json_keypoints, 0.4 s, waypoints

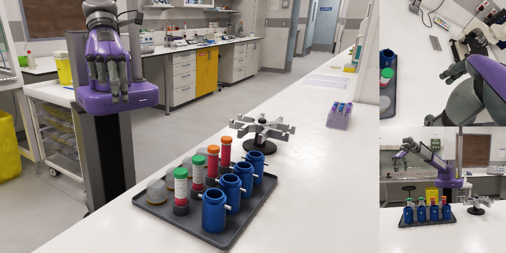R 714 -187 300, -1 0 -100, 97 -25 -1, 67, tips 15 7 122, 24 89 123, 6 88 123, -9 32 79, -18 32 71. Base. Camera 1284 -375 454, -78 51 -37, 55 84 0
{"arm": {"points": [714.6, -186.8, 419.8, 671.7, -175.6, 300.0, 756.3, -197.4, 299.5], "thumb": [15.1, 6.6, 122.1], "index": [23.8, 89.4, 122.8], "middle": [6.0, 88.3, 123.0], "ring": [-8.7, 31.6, 78.7], "little": [-18.3, 32.4, 70.8]}, "base": [0.0, 0.0, 0.000]}

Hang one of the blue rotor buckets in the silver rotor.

{"arm": {"points": [745.7, -74.2, 370.0, 710.3, -53.6, 250.0, 780.2, -95.4, 249.9], "thumb": [15.2, 9.5, 122.2], "index": [23.8, 84.9, 123.1], "middle": [6.0, 83.8, 123.0], "ring": [-9.0, 31.6, 78.4], "little": [-17.7, 32.5, 70.9]}}
